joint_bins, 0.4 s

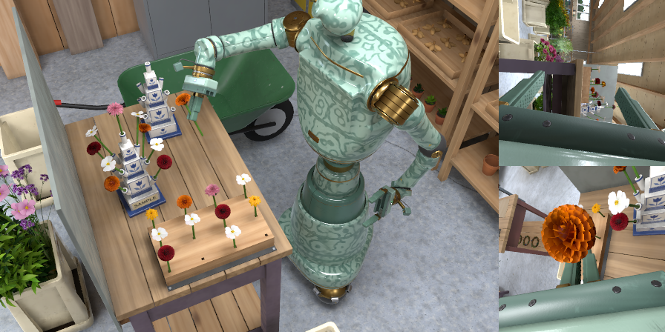R joints 78 33 -47 107 93 -102 87, 561 -99 1247, 61 42 -68, 21 -91 -37, 5. L joints -38 10 -23 56 -8 114 -147, 81 265 782, 97 15 17, -15 -13 98, 110. Torso joints 398. Base. Camera 1036 980 2330, -35 -56 -75, -83 56 -3

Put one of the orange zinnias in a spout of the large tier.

129 127 127 129 127 127 130 15 128 128 128 127 128 129 129 255 128 153 37 112
